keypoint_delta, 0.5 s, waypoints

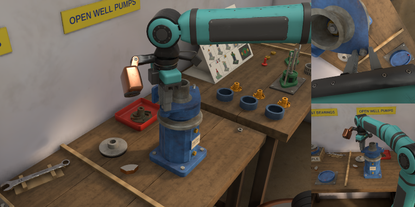R 23 485 783, -1 100 1, 36 1 -93, 26. Camera 1480, 0 53 85, 100 1 0

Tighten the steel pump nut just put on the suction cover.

R500500500471500455530500542
